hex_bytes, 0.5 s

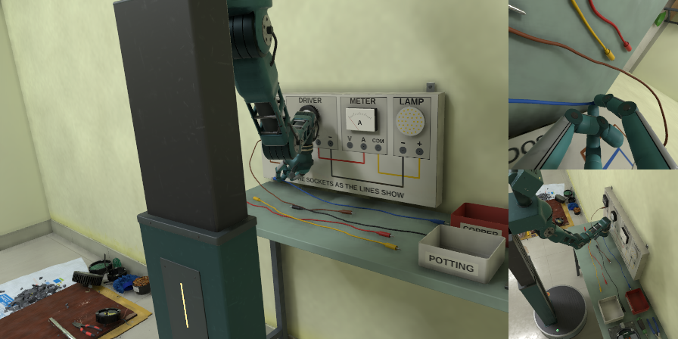R 64 446 1469, -49 70 53, -47 -72 51, 17, tips 0 29 106, 9 5 154, -9 5 154. Base. Camera 1357, -2 26 96, 100 9 0

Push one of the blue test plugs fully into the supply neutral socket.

800987684800800800E00800800800800800800800800800800800800
